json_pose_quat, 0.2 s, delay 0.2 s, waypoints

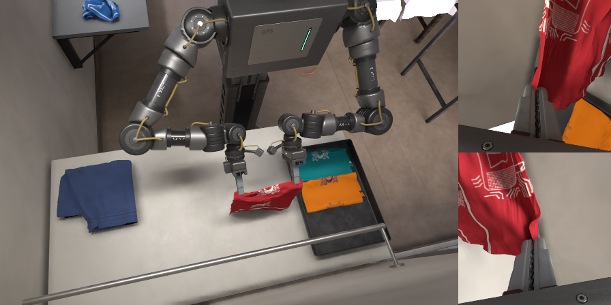R 499 -198 1067, 81 1 -59, 59 -3 81, 2. L 501 10 1067, 81 1 -59, -59 3 -81, 2. Base. Camera 767 -373 2089, -38 15 -91, 23 97 7
{"right": {"position": [0.499, -0.198, 1.067], "rotation": [0.313, 0.639, 0.622, 0.326], "gripper": 0.002}, "left": {"position": [0.501, 0.010, 1.067], "rotation": [0.329, -0.621, 0.640, -0.312], "gripper": 0.002}, "base": [0.000, 0.000, 0.000]}

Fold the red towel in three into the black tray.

{"right": {"position": [0.512, -0.170, 1.104], "rotation": [0.334, 0.638, 0.604, 0.343], "gripper": 0.000}, "left": {"position": [0.523, 0.036, 1.104], "rotation": [0.342, -0.603, 0.638, -0.334], "gripper": 0.000}}
